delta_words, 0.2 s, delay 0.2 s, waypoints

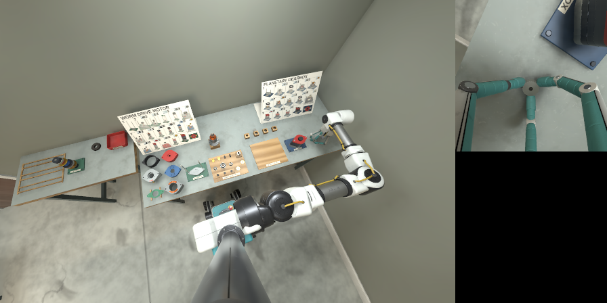R 622 998 467, 0 100 0, -32 0 95, 21, tips 0 -17 199, 14 8 200, -15 9 199. Base. Camera 1012, -1 93 36, 100 1 0

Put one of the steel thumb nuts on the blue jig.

R up 15 cw 1 close 15t500511497i486492495m514492495 B500500500
